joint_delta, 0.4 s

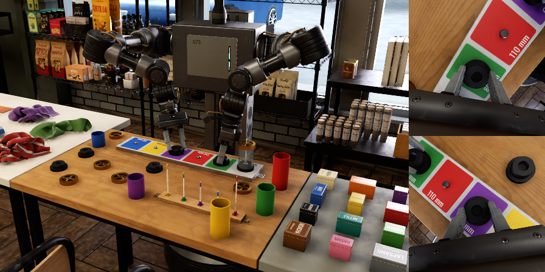R joints 97 13 -112 125 -54 -34 149, 458 -10 40, 38 37 -85, 71 -71 0, 43. L joints 108 29 -124 117 -49 0 100, 478 169 39, 6 -20 -98, -96 -26 -1, 43. Torso joints 656. Base. Camera 1736 604 669, -86 -34 -38, -37 93 1

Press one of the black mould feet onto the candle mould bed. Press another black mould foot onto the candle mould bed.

R500501500500500501499510 L499500500496500508498516 T502 B500500500
